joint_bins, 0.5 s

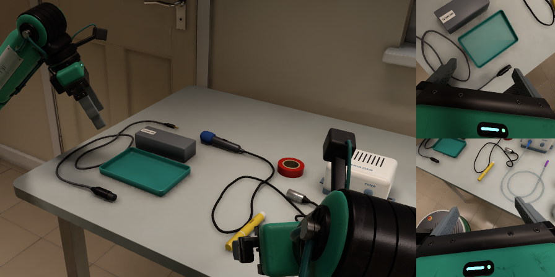R joints 67 27 -37 104 -87 89 -18, 572 -41 192, 6 75 -66, 100 -7 1, 110. L joints -28 68 73 138 -82 109 37, 329 463 149, 43 -7 -90, 8 -99 12, 110. Torso joints 401. Camera 398 -405 537, 17 87 -46, 98 -18 3

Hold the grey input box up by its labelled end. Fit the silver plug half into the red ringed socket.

132 93 107 90 108 108 112 255 133 109 111 99 116 98 39 167 128
